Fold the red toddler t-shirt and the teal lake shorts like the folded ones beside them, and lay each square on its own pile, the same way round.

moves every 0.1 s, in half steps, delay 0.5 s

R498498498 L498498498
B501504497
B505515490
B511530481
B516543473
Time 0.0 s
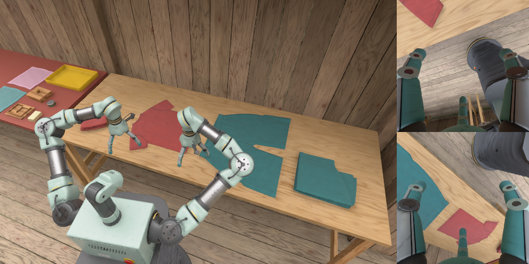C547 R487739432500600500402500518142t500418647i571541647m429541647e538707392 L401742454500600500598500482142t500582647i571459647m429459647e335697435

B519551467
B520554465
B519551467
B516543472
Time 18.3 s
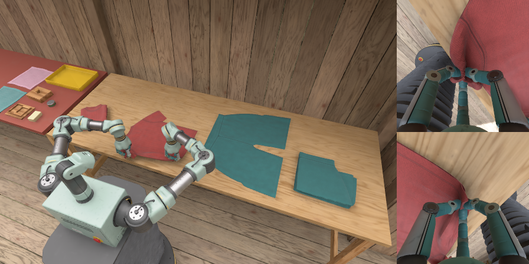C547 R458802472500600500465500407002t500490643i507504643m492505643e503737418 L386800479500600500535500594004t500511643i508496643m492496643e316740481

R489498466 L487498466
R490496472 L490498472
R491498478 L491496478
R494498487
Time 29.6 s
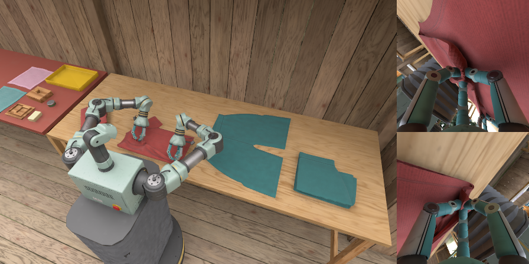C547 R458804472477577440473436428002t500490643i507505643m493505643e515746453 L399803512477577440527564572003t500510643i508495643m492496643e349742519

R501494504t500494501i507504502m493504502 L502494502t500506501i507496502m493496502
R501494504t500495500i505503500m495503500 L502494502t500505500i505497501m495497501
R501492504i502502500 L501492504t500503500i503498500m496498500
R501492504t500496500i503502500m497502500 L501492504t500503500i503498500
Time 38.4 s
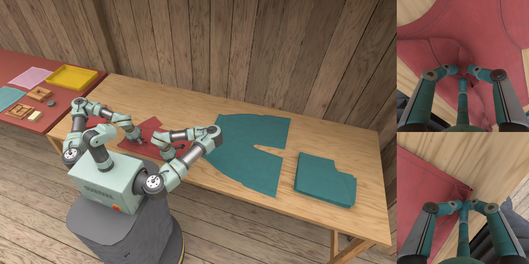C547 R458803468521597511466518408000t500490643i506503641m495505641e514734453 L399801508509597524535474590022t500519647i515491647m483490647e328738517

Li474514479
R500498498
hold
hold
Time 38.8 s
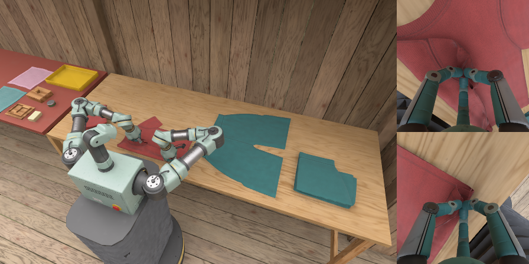C547 R458803469519598510466516407000t500490643i506503642m496505641e515734452 L399801508509597524535474590002t500510643i508496642m492498642e328738517

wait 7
R502496500497500504500 L502494502494500501500
R504492503493500507500 L501492506490500503500
R507490505490500511500 L503488510483498506500
R509490507488500512500 L504488513481500507500
R511490508488500514500 L504486513479500507500
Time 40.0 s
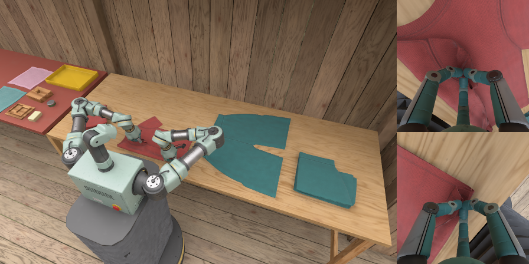C547 R458803469519598510466516407000t500490643i506503642m496505641e515734452 L399801508509597524535474590001t500509643i508496642m492498642e328738517

R511488508486502514500 L504486513479500507500
R509488507486502514500 L504484515479500507500
R509488509488500514500 L504486515478500509500
R509490507488500514500 L502486514478500509500
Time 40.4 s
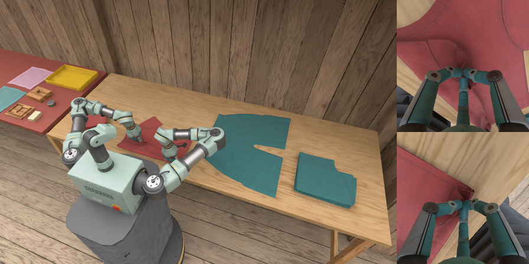C547 R459802470514599505465510407000t500490643i506503642m496505641e517735450 L399800510506598517535482592001t500509643i508496642m492498642e327738517

R509488507488500512500 L502488514478500509500
R507490507488500512500 L502488512481500507500
R505490505490500511500 L503490510485500506500
R504494503 L499492504492500503500
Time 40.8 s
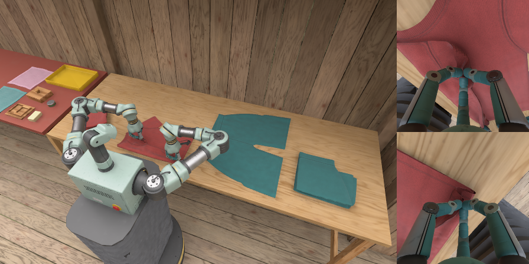C547 R461800471505600496464498407000t500490643i506503642m496505641e521736445 L400798512502600503535497593001t500509643i508496642m493498642e329737517

hold
hold
hold
hold
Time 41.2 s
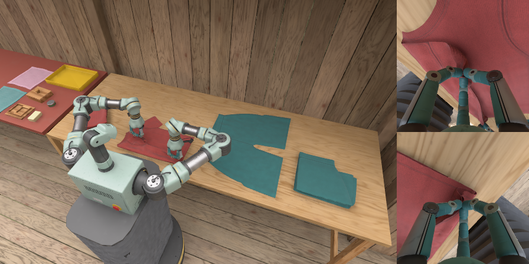C547 R462799473497599489465488407000t500490643i506503642m496505641e523737442 L400796515496599489535511593001t500509643i508496642m493498642e332735517

R504498503496500501500 L501498504496500501500
R509498507492500503500 L503498510492500503500
R514498514485500506500 L504500517487500506500
R518498519481500507500 L505500521485500508500
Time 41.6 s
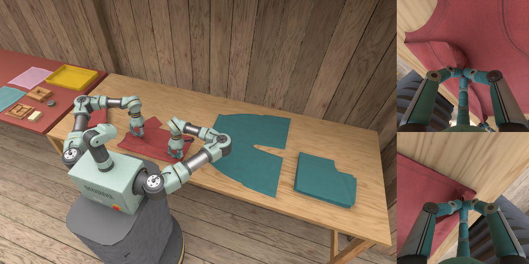C547 R462798473495599487465486407000t500490643i506503642m496505641e524737441 L400796515496599487535514593001t500509643i508496642m493498642e333735517

R518500519477500509500 L505502523483500508500
R518500519477500509500 L505502521483500508500
R516500518479500507500 L503504521483500508500
R514500516479500507500 L503504519483500508500
R514502516479500507500 L503504519483500508500
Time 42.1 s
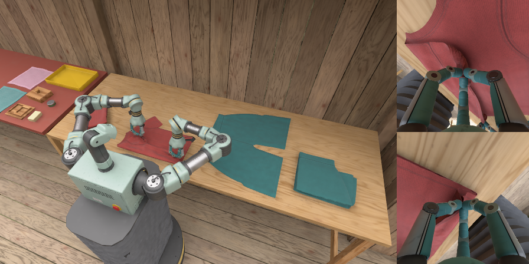C547 R464798474493598482465481408000t500490643i506503642m496505641e524737442 L401796517494598482535519592001t500509643i508496642m493498642e335735518

R512502514479500507500 L504504517483500506500
R512504516481500507500 L504508517483500506500
R510506514483500508500 L502510514485500506500
R510510514483500506500 L502512514485500506500
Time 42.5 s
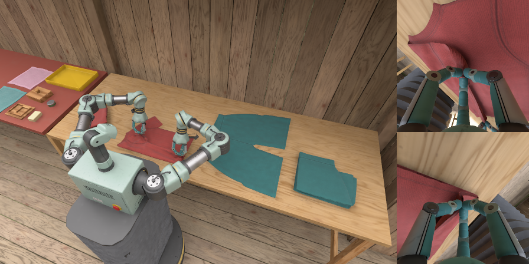C547 R467799478488594468467466412000t500490643i506503642m496505641e522737445 L402797521489595471534531589001t500509643i508496643m493498642e340735518

R510514512483500506500 L502514514487500506500
R510516512483500506500 L502518512485500506500
R508516511483500506500 L503518510485500506500
R505512509485500506500 L501516508487500504500t500481488
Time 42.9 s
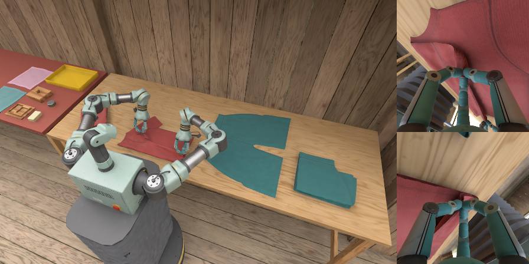C547 R469799481483588456469453418000t500490643i506503642m496504641e518737449 L402798524485591461532542585001t500509643i508496643m493498642e347735519

R503510505489500505500 L499512506492500503500
hold
hold
R498498498 L499498496
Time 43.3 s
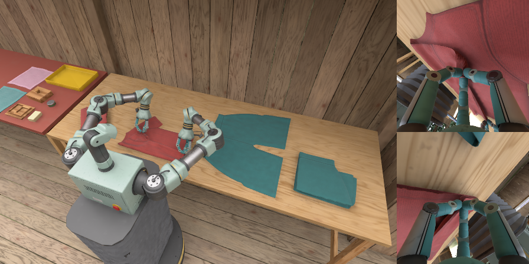C547 R472802483480582446471442424000t500490643i506503642m496504641e514739453 L403801527482586452530551580001t500509643i508496643m493498642e354737518

hold
Rt500520487
hold
hold
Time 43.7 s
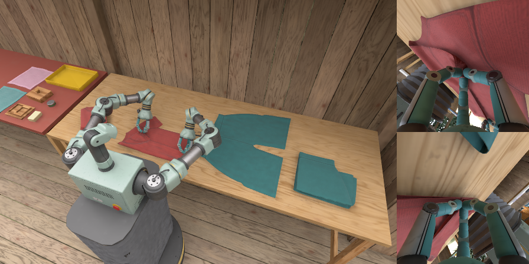C547 R473804485477577440473436428000t500490643i506503642m496505641e511740456 L403804529480582446529557577001t500509643i508496643m493497642e360739518

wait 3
R498496498t500515491i482490487m517488487 L498496498t500485492i479512485m519509487
R500496498502502500500t500512493i485492490m513490490 L498494500502500500500t500489494i483510489m516507490
R500494500t500508496i490495494m508493494 Lt500493496i488507493m511504494
R500494500502500498500t500498501i502502501m496500501 L498494498504500499500t500503501i500500499m499498501
R498492500502500498500t500491503i510507505m488505505 L498494498t500510503i508495503m491493504
R498494500504500499500t500490503i512508505m486506505 L498492500504500499500t500511503i510494503m490492504
R498494498504500499500t500490503i512507504m488507504 L500494500504500499500t500511503i512493504m488492504
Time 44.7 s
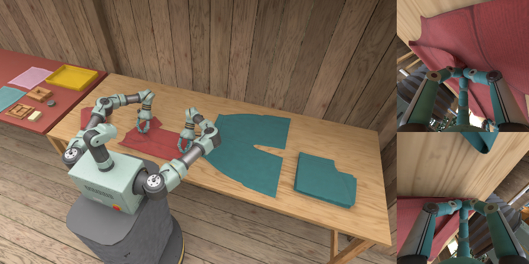C547 R473804485478577440473436428000t500490643i506503642m496505641e511740456 L403804529480582446529557577001t500509643i508496643m493497642e360739518

R500494498t500495501i506504501m494504501 L500494498t500506501i507496502m494496502
R500492500502500498500t500496500i505502500m496503500 L500494498502500498500t500504500m496497500
R500492500504500499500t500496500i502501500 L498492500502500498500i502499500m498499500
R500488502506500499500t500497500m498501500 L500488502504500499500
